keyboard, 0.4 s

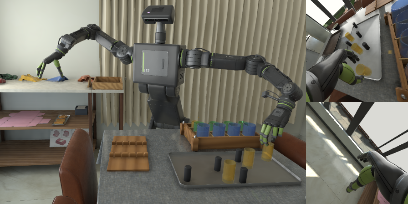R -568 211 1392, 0 100 0, -87 0 -49, 96, tips 15 -12 123, 21 106 124, 4 106 125, -13 107 122, -28 104 102. L 494 377 954, 0 100 0, 78 0 62, 52, tips 15 -13 125, 24 -81 126, 7 -80 126, -10 -40 66, -21 -39 59. Base. Camera 1219, 1 24 97, 100 -4 0

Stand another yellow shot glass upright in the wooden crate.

L> f18 s1
